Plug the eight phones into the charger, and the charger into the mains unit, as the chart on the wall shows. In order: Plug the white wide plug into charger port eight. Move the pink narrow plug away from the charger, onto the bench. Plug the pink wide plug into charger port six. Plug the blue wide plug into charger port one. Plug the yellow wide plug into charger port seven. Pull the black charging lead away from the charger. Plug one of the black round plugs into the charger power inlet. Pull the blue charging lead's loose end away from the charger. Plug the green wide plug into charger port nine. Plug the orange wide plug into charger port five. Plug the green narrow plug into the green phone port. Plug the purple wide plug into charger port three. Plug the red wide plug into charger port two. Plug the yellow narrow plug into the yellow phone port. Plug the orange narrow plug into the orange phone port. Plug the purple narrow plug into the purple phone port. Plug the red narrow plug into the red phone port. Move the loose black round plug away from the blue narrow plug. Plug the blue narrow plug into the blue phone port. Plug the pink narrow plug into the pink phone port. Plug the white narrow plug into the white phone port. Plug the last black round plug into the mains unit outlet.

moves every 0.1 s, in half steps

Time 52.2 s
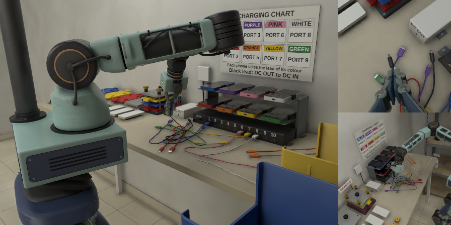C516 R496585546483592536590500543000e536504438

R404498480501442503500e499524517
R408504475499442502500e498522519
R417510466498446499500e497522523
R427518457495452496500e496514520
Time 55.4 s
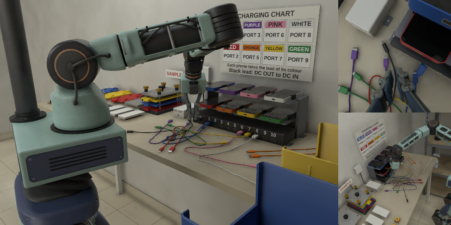C516 R523590544499596529600501500010e535501439

hold
hold
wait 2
R498500499
hold
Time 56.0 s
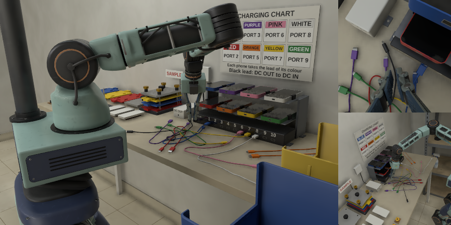C516 R522590544500596529600500500010e535501439

hold
hold
R498506499500504500500
R498512499500510500500
R498516499500512500500
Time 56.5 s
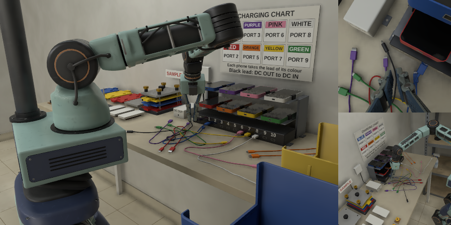C516 R522591544500596529600500498010e535501440

R498518499500514500500
R498520499500510500500
R498520499e502512501
R498520499e503520503
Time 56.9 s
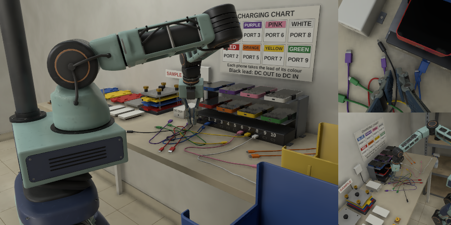C516 R522595544503596529599500490010e535502441

R500518500e502512501
R500512500e500506504
hold
hold
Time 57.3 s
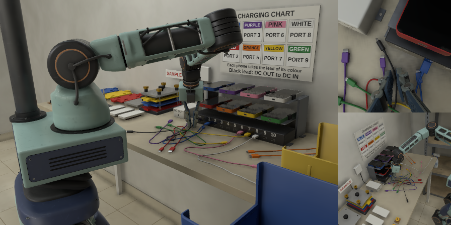C516 R522598544503596529599500490010e535504441

R500500500500500500490
hold
hold
hold
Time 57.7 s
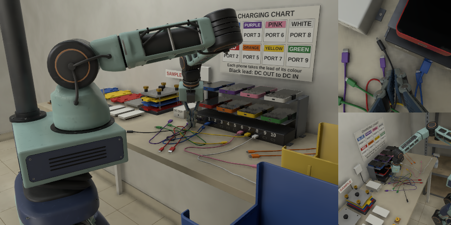C516 R522598544503596529599500490003e535504441

hold
hold
R501498498
R500492496504498500500
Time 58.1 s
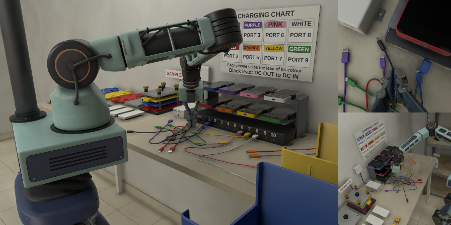C516 R522598544503596529599500490002e535504441

R499482493512496499500
R495468487518492499500
R488460484524486500500
R483462484526482501500
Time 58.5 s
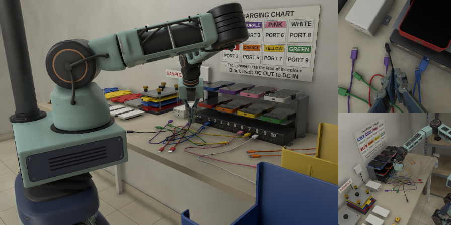C516 R521592541501591541600500496002e537501430

R476470490524478500500e508512432
R470484500513474501500e506520467
R468498508502470501500e503520503
R474512515491474500500
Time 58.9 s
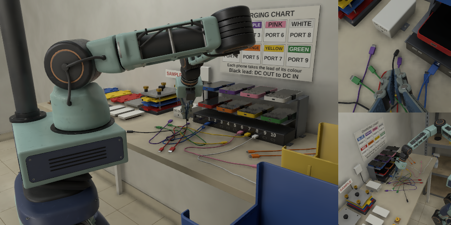C516 R515588541492586550599500515002e538504423

R481524513482482496500
R489532510476490494500
R496534509475498493500
R499526506478500495500
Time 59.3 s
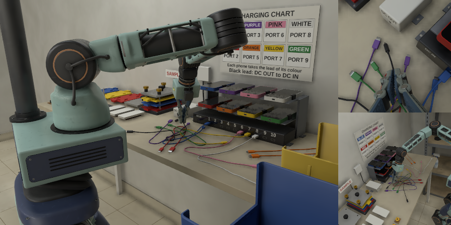C516 R512594543491593535597500524002e536503436

R498516504485500495512
R499508502
hold
hold
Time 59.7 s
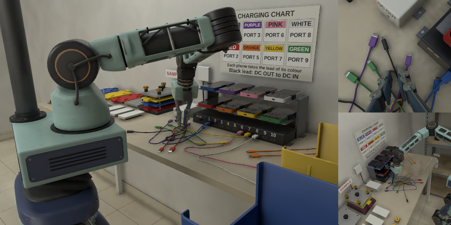C516 R512596544493596528597500524014e535503442

R500498500
R500486500
R498474504e499492497
R495470522500500500503e495498515
